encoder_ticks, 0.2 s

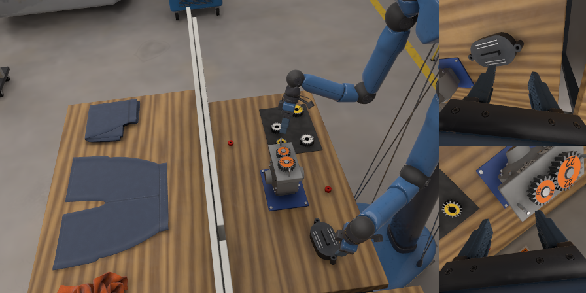R joints 4 6 109 18 -102 24, 510 -175 263, 23 29 -93, 32 88 36, 73. L joints 37 5 95 18 -106 -54, 411 381 172, 9 -31 -95, 38 89 -25, 56. Torso joints 842. Base. Camera 832 1177 1582, -2 -70 -72, -99 10 -7
2091,2120,3292,2257,885,2317,73,2468,2107,3129,2255,841,1430,56,842,0,0,2048

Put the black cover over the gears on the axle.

2106,2099,3302,2208,914,2004,73,2453,2103,3087,2297,859,1735,56,842,0,0,2048
